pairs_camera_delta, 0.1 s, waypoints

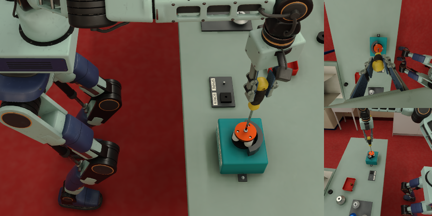R 220 -40 1022, -1 54 84, -95 25 -18, 31. Base. Camera 1891, 1 -54 -84

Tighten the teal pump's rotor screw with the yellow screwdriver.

position x=+2 y=+5 z=+4 rotation rx=-0.5 ry=+20.5 rz=+31.9 grip=-8 | base forward=+0 left=+0 turn_left=+0.0
